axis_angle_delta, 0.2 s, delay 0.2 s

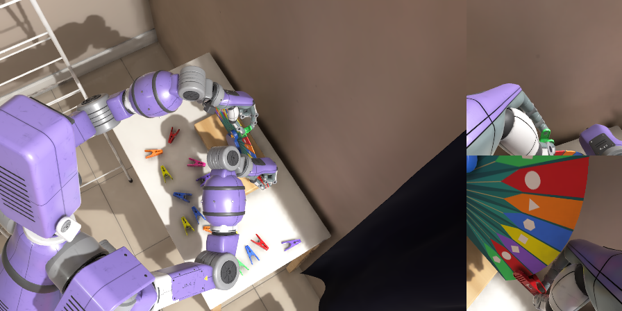R 579 -214 134, -13 -44 -89, 96 -28 0, 0, tips 17 38 122, 16 59 124, 7 45 62, -10 43 55. L 622 -86 286, -14 -47 -87, -96 29 0, 6, tips 15 -33 124, 15 -62 125, 7 -46 63, -10 -43 56. Base. Camera 163 -423 1462, 29 24 -93, 68 -73 3

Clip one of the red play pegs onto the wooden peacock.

right position: 0.0 -0.1 0.0; thumb: 0.0 -0.2 0.0; index: 0.0 0.1 0.0; middle: 0.0 0.0 0.0; ring: 0.0 0.0 0.0
left position: 0.0 0.0 0.1; gripper: 0.8; thumb: 0.0 0.1 0.0; index: 0.0 -0.2 0.0; middle: 0.0 0.0 0.0; ring: 0.0 0.0 0.0
base: 0.0 0.0 0.0
